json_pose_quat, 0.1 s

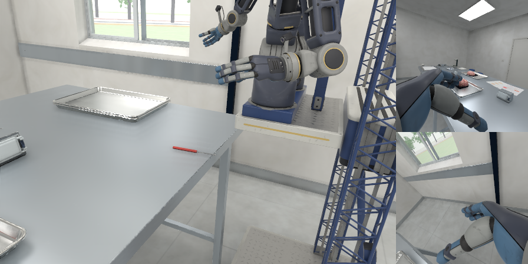R 660 -301 310, 86 31 -41, 16 -92 -35, 81, tips 13 -10 103, 18 89 104, 3 90 105, -11 90 102. L 248 469 303, 89 -1 -45, -17 -93 -32, 81, tips 13 10 103, 18 -89 104, 3 -89 105, -11 -90 102. Camera 38 1111 436, 37 -84 -38, -91 -42 4
{"right": {"position": [0.660, -0.301, 0.310], "rotation": [0.196, -0.839, 0.021, -0.506], "gripper": 0.081, "thumb": [0.013, -0.010, 0.103], "index": [0.018, 0.089, 0.104], "middle": [0.003, 0.090, 0.105], "ring": [-0.011, 0.090, 0.102]}, "left": {"position": [0.248, 0.469, 0.303], "rotation": [0.092, -0.836, 0.159, -0.517], "gripper": 0.081, "thumb": [0.013, 0.010, 0.103], "index": [0.018, -0.089, 0.104], "middle": [0.003, -0.089, 0.105], "ring": [-0.011, -0.090, 0.102]}}

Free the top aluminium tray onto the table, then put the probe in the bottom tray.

{"right": {"position": [0.660, -0.302, 0.310]}, "left": {"position": [0.248, 0.469, 0.302], "rotation": [0.092, -0.836, 0.160, -0.517], "gripper": 0.072, "index": [0.014, -0.089, 0.104], "middle": [0.003, -0.052, 0.093], "ring": [-0.011, -0.054, 0.098]}}
